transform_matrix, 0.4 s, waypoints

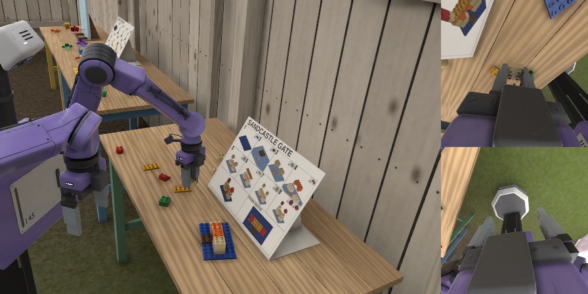R 341 -109 1010, 0 0 -100, 0 -100 0, 94. L 407 361 831, 0 0 -100, -39 -92 0, 30. Base. Camera 779 -699 1551, -22 86 -46, 96 28 6
right matrix: 1.000 0.001 0.001 0.341 0.001 -1.000 -0.001 -0.109 0.001 0.001 -1.000 1.010; gripper: 0.094
left matrix: 0.920 -0.391 -0.001 0.407 -0.391 -0.920 0.001 0.361 -0.002 0.000 -1.000 0.831; gripper: 0.030
base: 0.000 0.000 0.000

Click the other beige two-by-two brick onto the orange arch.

right matrix: 1.000 0.001 0.001 0.341 0.001 -1.000 0.000 -0.109 0.001 0.000 -1.000 1.011
left matrix: 0.641 -0.768 0.002 0.489 -0.768 -0.641 -0.005 0.289 0.005 0.001 -1.000 0.833; gripper: 0.000
